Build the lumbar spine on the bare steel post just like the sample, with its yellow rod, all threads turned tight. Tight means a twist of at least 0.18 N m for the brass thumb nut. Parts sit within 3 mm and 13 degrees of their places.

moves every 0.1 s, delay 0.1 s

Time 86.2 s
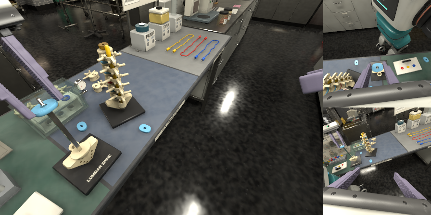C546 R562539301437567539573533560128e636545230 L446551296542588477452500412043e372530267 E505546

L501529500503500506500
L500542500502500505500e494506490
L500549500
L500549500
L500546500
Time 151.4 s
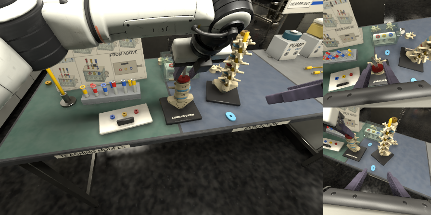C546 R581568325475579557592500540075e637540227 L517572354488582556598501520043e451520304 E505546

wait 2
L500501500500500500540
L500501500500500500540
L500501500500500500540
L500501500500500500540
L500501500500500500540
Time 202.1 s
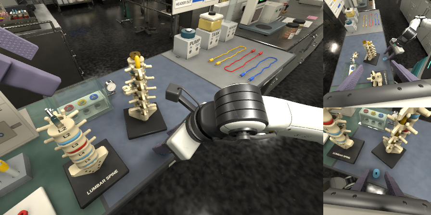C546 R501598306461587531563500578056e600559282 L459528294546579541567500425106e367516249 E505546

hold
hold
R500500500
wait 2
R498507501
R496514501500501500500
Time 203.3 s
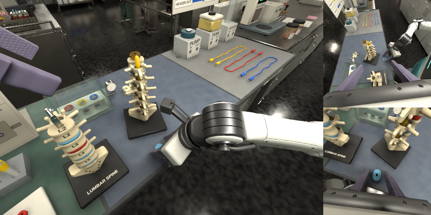C546 R499609308462587532564500577056e598565281 L459528294546579541567500425106e367516249 E505546

hold
R500501500
hold
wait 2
R500499500500500500460
R500499500500500500460
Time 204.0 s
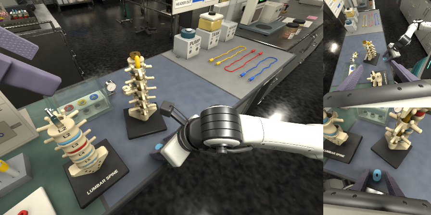C546 R498610308462587532564500577056e598566281 L459528294546579541567500425106e367516249 E505546

R500500500500500500460
hold
hold
hold
hold
R500500500500500500462
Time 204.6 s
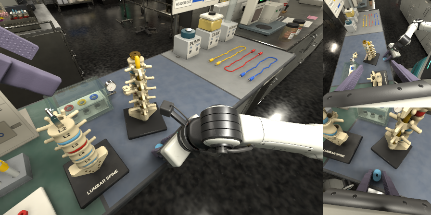C546 R498610308462587532564500577030e598566281 L459528294546579541567500425106e367516249 E505546

hold
hold
R500494500
R501484500
R505472498500499500500
R511461495500496501500
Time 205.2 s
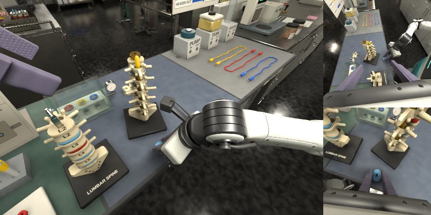C546 R499605308461587532563500577030e598564281 L459528294546579541567500425106e367516249 E505546

R518456493500493500500
R523457491500492500500
R526459490499491500500
R527459489499491500500
R527459489500490500500
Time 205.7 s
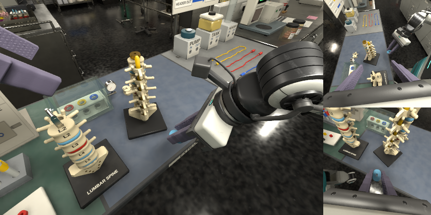C546 R510582303457586526552501585030e608552278 L459528294546579541566500425106e367516249 E505546

R526459489500490499500
R526459490499490499500e517478486
R525459490499491499500
R525458490500492499500
R524457489500493499500
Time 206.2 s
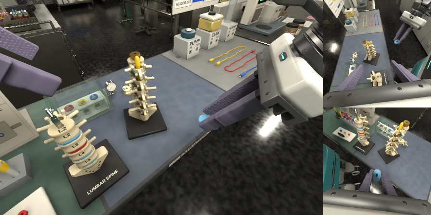C546 R524559297453586518536500593030e618541270 L459528294546579541566500425106e367516249 E505546

R524457489500494499500
R524458489500496499500
R522461490499497500500
R520466491499497500500
R515474494e504484492
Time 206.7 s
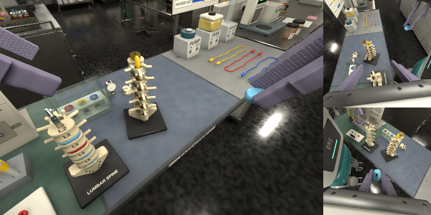C546 R537536291452587514527500596030e621531266 L459528294546579541567500425106e367516249 E505546

R509483496e505485490
R505491497e503492494
Re501498498
R501500500500499500500
hold
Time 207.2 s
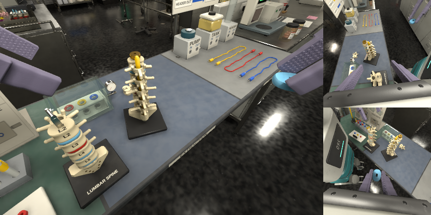C546 R541529289452587513526500597030e622525263 L459528294546579541567500425106e367516249 E505546

hold
B499500502
B499500509
R499500500 B500500518
B501500528
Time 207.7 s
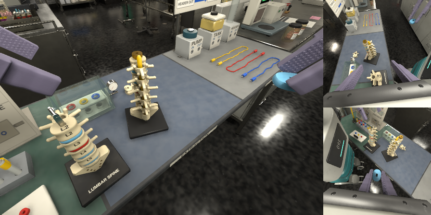C546 R541529289452587513526500597030e622525262 L459528294546579541567500425106e368516250 E505546

B500500537
L499500500 B500500546
L499500499 B500500554
R499500500 B500500560
R499500501 B500500566
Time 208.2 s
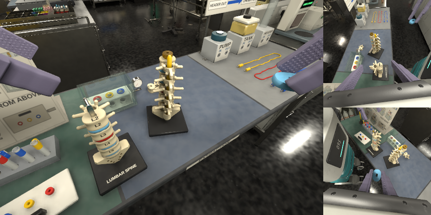C546 R541529289452587513526500597030e623525260 L459528294546579541567500425106e368516252 E505546

B500500571
L499500499 B500500575
B500500578
B500500579
B500500580
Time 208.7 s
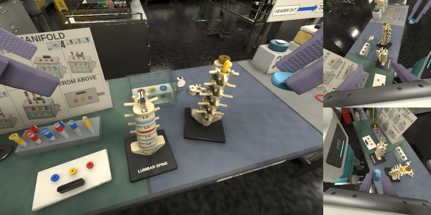C546 R541529289452587512525500597030e623525260 L458528294546579541567500425106e368516253 E505546

B500500579
B500500577
B500500573
B500500569
B500500564
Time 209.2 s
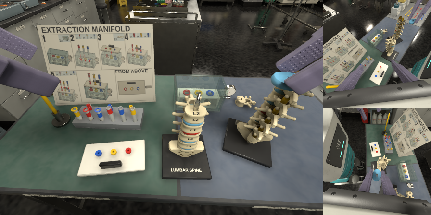C546 R541529289452587512525500597030e623525260 L458528294546579541567500425106e368516252 E505546

B500500558
B500500551
L501500501 B500500543
B500500534
R501500500 B500500525
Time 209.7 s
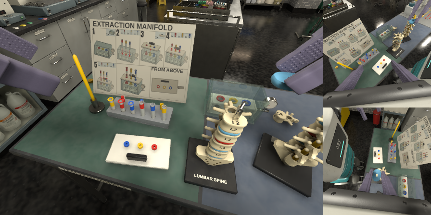C546 R541529289452587513526500597030e623525262 L459528294546579541567500425106e368516251 E505546

B500500515
R501500499 L501500500
hold
hold
hold
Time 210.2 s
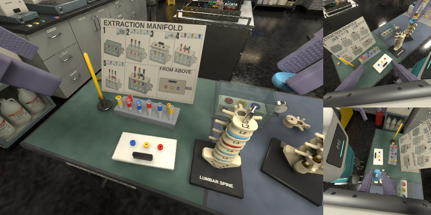C546 R541529289452587513526500597030e622525263 L459528294546579541567500425106e367516249 E505546

hold
R496505506500498500500
R493511511500496500500
R493518511500498500500
R495522508
R498522503501501500500
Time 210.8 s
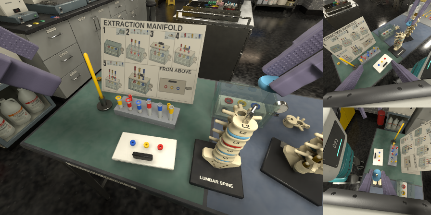C546 R539533292451587511522500597030e621528265 L459528294546579541567500425106e367516249 E505546

R499517501
R500510501
R500505500
R500502500
hold
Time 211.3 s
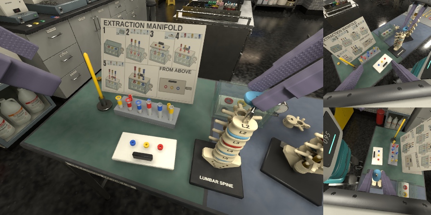C546 R538542294452587512523499597030e623532263 L459528294546579541567500425106e367516249 E505546

hold
R500502500
R500504500499501500500
R501505500
R501504500
R500503501
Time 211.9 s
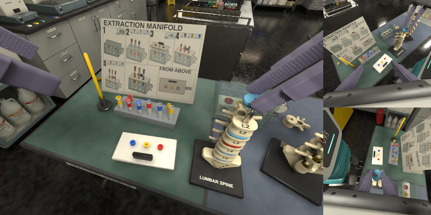C546 R538543294452587512524500597030e623533263 L459528294546579541567500425106e367516249 E505546

R500501502
R500501499
R499501497
R500501499
R500501502
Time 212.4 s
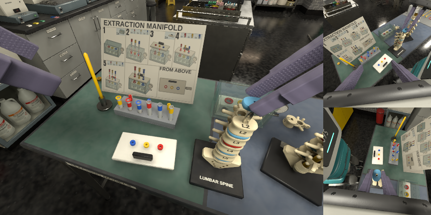C546 R538544293452587512524500597030e624533262 L459528294546579541567500425106e367516249 E505546

R500501502500500500500
R500501502
hold
hold
hold
R500504501497500501500
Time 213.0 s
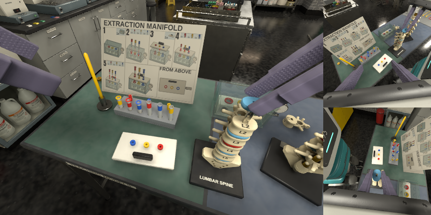C546 R538545294452587512524500597030e624534263 L459528294546579541567500425106e367516249 E505546

R500508500494500502500
R500510499495497501500
R500509499498495500500
R500507500
R500504500
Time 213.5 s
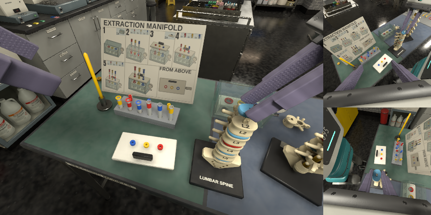C546 R538548294450586504520507598030e624536263 L459528294546579541567500425106e367516249 E505546

R500503500500505500500
R500504500500510500500
R500505499500505499500
R499506500500498500500
hold
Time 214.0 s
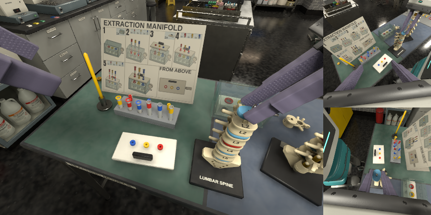C546 R538550294451587508527506596030e625537261 L459528294546579541567500425106e367516249 E505546

R499500500500499500500
R499499500500499500500
hold
hold
R500504500504500499500
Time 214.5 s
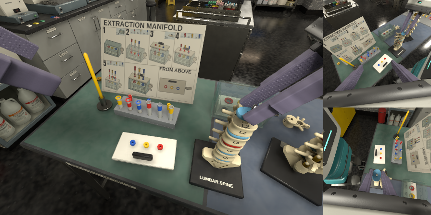C546 R538551294450587506524507597030e624537261 L459528294546579541567500425106e367516249 E505546

R500508499507500498500
R500510499505500499500
R500510500
R500508500
R500504500
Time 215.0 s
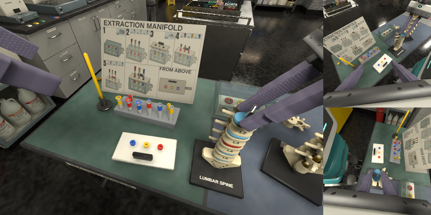C546 R538555293452587512524500597030e626539259 L459528294546579541567500425106e367516249 E505546

R500502500
hold
hold
R500502500500500499538
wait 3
R500502500500500500500
hold
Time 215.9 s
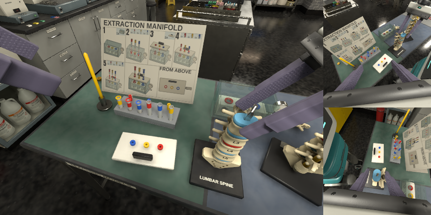C546 R538556293452587512524500597059e626539258 L459528294546579541567500425106e367516249 E505546

hold
hold
R503494500
R508484499
R515475499
R522471500
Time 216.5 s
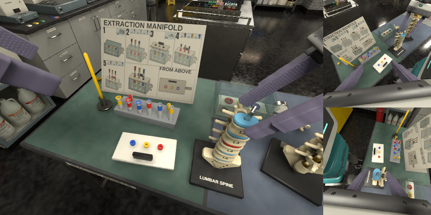C546 R540552293452587512524500597068e627538258 L459528294546579541567500425106e367516249 E505546

R527475504499501499500
R528485509499501498500
R530494516499501497500
R535501524499501496500e502498496
R538508529499501495500e504495492
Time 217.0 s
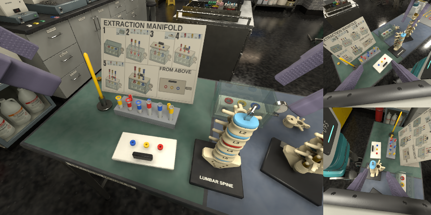C546 R552542296453588512525500597068e628535256 L459528294546579541567500425106e367516249 E505546

R539513530499502495500e503497494
R539516531500502495500e502496495
R538518532499502494500e500495499
R538520531499503494500
R537523529499504494500
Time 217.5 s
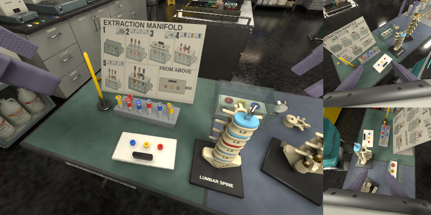C546 R575548313461592511528501596068e629532254 L459528294546579541567500425106e367516249 E505546

R538526525499504495500
R539528521500503495500
R539530516500503496500
R539532513499503496500
R538533512499503497500
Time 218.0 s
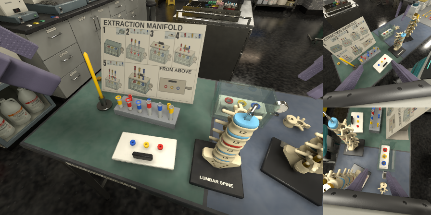C546 R596562326469595510533500594068e629535254 L459528294546579541567500425106e367516249 E505546

R537534511500503498500
R535536509500502498500
R533538508500502498500
R525538507500502498500
R514536505
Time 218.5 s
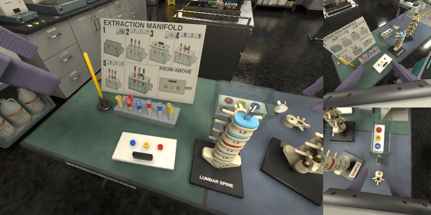C546 R616582331473596510537501593068e629540253 L459528294546579541567500425106e367516249 E505546

R506530503
R501523502
R499515501
R499507501
hold
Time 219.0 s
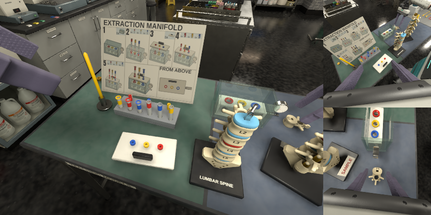C546 R620597333474596510538500592068e629545252 L459528294546579541567500425106e367516249 E505546

R499500500
hold
R500500500
hold
hold
R499507501
